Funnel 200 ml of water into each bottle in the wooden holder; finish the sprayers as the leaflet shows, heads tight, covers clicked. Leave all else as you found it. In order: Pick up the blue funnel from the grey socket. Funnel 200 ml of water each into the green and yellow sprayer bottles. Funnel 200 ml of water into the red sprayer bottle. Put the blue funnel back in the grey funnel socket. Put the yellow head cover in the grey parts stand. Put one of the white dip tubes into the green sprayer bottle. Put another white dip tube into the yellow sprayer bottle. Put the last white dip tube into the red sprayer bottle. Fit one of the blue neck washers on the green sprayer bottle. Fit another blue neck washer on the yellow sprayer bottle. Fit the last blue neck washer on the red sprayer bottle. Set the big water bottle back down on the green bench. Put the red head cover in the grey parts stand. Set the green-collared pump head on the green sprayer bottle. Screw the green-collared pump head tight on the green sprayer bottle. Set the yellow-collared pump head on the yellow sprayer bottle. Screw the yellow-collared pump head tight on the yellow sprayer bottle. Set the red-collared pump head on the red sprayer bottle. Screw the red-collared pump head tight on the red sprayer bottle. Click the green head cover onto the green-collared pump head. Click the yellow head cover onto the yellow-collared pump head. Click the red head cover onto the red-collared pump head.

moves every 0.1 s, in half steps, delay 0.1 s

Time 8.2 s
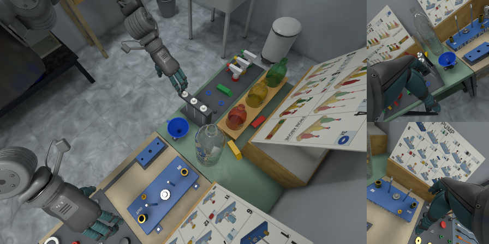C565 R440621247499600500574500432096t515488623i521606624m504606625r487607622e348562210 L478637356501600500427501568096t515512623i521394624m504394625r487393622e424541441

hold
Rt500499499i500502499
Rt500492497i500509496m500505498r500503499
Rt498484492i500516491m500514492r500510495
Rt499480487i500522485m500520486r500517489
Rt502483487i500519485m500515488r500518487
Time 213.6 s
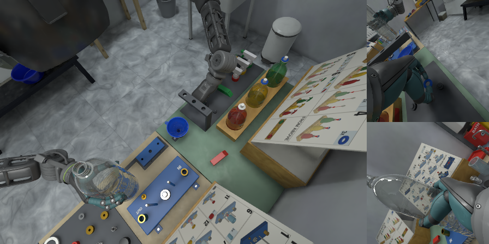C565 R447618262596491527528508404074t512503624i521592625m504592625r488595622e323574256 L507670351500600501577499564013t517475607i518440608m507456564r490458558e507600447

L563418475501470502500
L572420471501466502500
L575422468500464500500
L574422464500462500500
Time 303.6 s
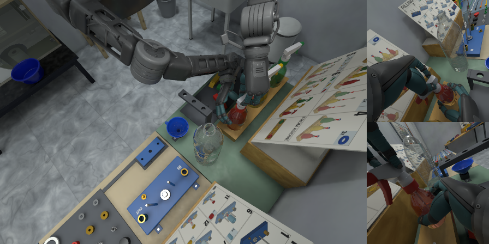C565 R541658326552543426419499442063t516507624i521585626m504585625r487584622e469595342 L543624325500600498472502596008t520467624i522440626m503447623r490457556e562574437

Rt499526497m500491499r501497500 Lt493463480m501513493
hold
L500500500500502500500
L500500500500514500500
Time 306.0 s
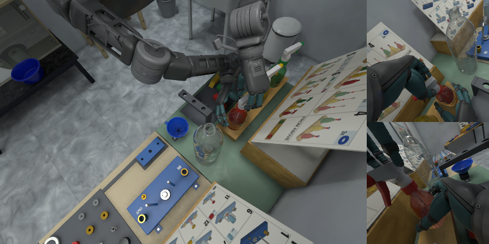C565 R541658326552543426418499442095t515491624i521601626m504602625r487602622e469595342 L543623325501600497465503594039t516480624i524426625m506427624r490459562e562574436

L500498500500490500500t499499500i500501500
L500498500500492500500
R497498503500496500500 L500498500502490499500
R491494510499492498500 L500496500502490499500
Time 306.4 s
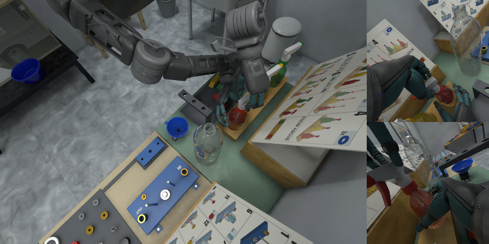C565 R541658326552543426418499442094t515492624i521601626m504602625r487602621e469595342 L543623325501600497458503591037t515479624i524428625m506427625r490460566e561574435

R481486523 L500494500500492500500e499492498
R471476535 L501492502500494500500e499490498
R468460549500494500500e509452486 L501488502500496500500e499488498
R466444554499488498500e526410490 L500482500500496500500
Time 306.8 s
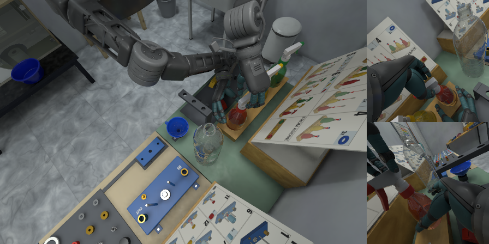C565 R538655331555542428421500439094t515492624i521601626m504602625r487602621e468593339 L543622325502600498454503589037t515479624i524428625m506427625r490460566e561573435

R466426550496482495500e526386490 L500470500500496500500
R465412542493474494500e516382492 L498456505500492500500
R454410525491462488500e488392468 L491466527500472500500
R439416505489450483500e459398452 L482486552501452502500
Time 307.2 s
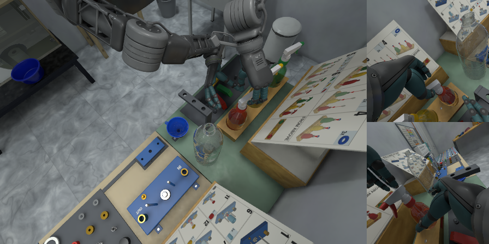C565 R530638342568538437432500427094t515492624i521601626m504602625r487602621e471567335 L542615326502600498449503586037t515479624i524428625m506427625r490460566e561569434

R420434478489438477500 L477514572500434504500
R413452459488432475500 L477534578500424504500
R423472457492444480500e400454428 L486542563501432502500
R443484464496460484500e367520408 L492542544503448501500
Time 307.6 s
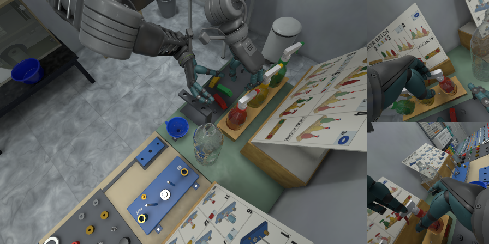C565 R515625338593521471470502405094t515492624i521601626m504602625r487602621e455550322 L538618340500600497415502553037t515479624i524428625m506427625r490460566e561572435

R453490469497470486500e330562402 L498540533503456501500
R453488467497470486500e306566422 L498542533503458503500
R449490462496472489500e298558451 L499544535501454504500
R446490455496474489500e292546479 L498548538501450502500e489516487
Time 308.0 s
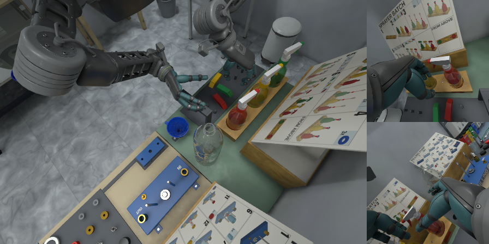C565 R505622333599511492492503400094t515492624i521601626m504602625r487602621e418562306 L538626347499600498403499524037t515479624i524428625m506427625r490460566e560577433

R444492451496474489500e295538508 L498552538501446502500e490498485
R436496441498476490500e297530535 L498560544501438504500e491482482
R428500432499478492500e304526560 L501566551501428504500e490500487
R422502423499480492500e321528580 L501574558501420504500e487522488
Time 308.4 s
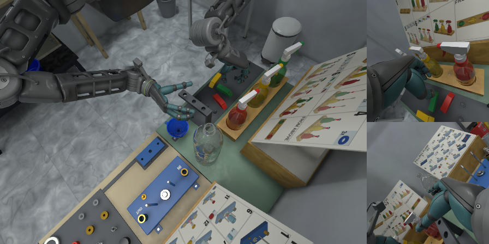C565 R494620323599504509509501400094t515492624i521601626m504602625r487602621e377568312 L537638356498600497401497483037t515479624i524428625m506427625r490460566e558576430

R419502420499482492500e350522587 L496580562502418506500e490538497
R416504419500484494500e389508578 L498582559501424504500e493550505
R422504421500484496500e425496562 L498586550501434504500e492560512
R436504435501486497500e457488538 L498578533501456502500e490550508
